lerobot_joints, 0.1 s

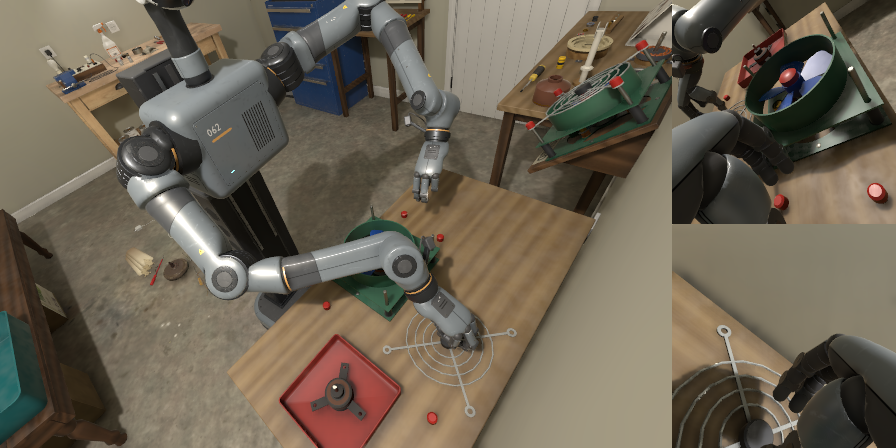R joints 43 19 -44 72 12 -70 57, 700 -84 60, 0 -1 -100, 99 -14 0, 40, tips 17 19 123, 26 75 125, 6 75 124, -13 40 66. L joints 86 86 -104 113 133 -38 -64, 493 238 119, 1 -1 -100, -19 98 -1, 48, tips 17 -15 123, 26 -79 125, 6 -79 125, -13 -40 67. Torso joints 659. Base. Camera 773 -376 731, -51 47 -72, 80 57 -20
{"right_j1.pos": 43.1, "right_j2.pos": 18.8, "right_j3.pos": -44.0, "right_j4.pos": 72.2, "right_j5.pos": 12.4, "right_j6.pos": -69.6, "right_j7.pos": 56.8, "right_grip.pos": 41, "right_thumb_x.pos": 16.9, "right_thumb_y.pos": 18.7, "right_thumb_z.pos": 123.4, "right_index_x.pos": 26.1, "right_index_y.pos": 74.7, "right_index_z.pos": 124.7, "right_middle_x.pos": 5.6, "right_middle_y.pos": 75.2, "right_middle_z.pos": 124.3, "right_ring_x.pos": -13.1, "right_ring_y.pos": 40.1, "right_ring_z.pos": 66.5, "left_j1.pos": 85.7, "left_j2.pos": 86.5, "left_j3.pos": -103.9, "left_j4.pos": 113.4, "left_j5.pos": 132.6, "left_j6.pos": -37.5, "left_j7.pos": -64.3, "left_grip.pos": 50, "left_thumb_x.pos": 17.0, "left_thumb_y.pos": -14.9, "left_thumb_z.pos": 123.3, "left_index_x.pos": 26.4, "left_index_y.pos": -78.8, "left_index_z.pos": 124.9, "left_middle_x.pos": 5.6, "left_middle_y.pos": -79.0, "left_middle_z.pos": 124.6, "left_ring_x.pos": -13.1, "left_ring_y.pos": -40.1, "left_ring_z.pos": 66.7, "t1.pos": 658.9, "forward.pos": 0.0, "left.pos": 0.0, "turn_left.pos": 0.0}

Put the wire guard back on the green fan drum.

{"right_j1.pos": 43.1, "right_j2.pos": 18.9, "right_j3.pos": -43.9, "right_j4.pos": 72.2, "right_j5.pos": 12.6, "right_j6.pos": -69.7, "right_j7.pos": 56.6, "right_grip.pos": 42, "right_thumb_x.pos": 17.0, "right_thumb_y.pos": 18.4, "right_thumb_z.pos": 123.4, "right_index_x.pos": 25.7, "right_index_y.pos": 74.3, "right_index_z.pos": 124.7, "right_middle_x.pos": 5.6, "right_middle_y.pos": 75.2, "right_middle_z.pos": 124.3, "right_ring_x.pos": -13.2, "right_ring_y.pos": 40.2, "right_ring_z.pos": 66.4, "left_j1.pos": 82.0, "left_j2.pos": 85.3, "left_j3.pos": -102.2, "left_j4.pos": 104.4, "left_j5.pos": 138.9, "left_j6.pos": -45.4, "left_j7.pos": -78.6, "left_grip.pos": 50, "left_thumb_x.pos": 17.1, "left_thumb_y.pos": -14.1, "left_thumb_z.pos": 123.4, "left_index_x.pos": 26.9, "left_index_y.pos": -79.4, "left_index_z.pos": 124.9, "left_middle_x.pos": 5.6, "left_middle_y.pos": -79.6, "left_middle_z.pos": 124.6, "left_ring_x.pos": -13.1, "left_ring_y.pos": -39.9, "left_ring_z.pos": 66.3, "t1.pos": 657.7, "forward.pos": 0.0, "left.pos": 0.0, "turn_left.pos": 0.0}
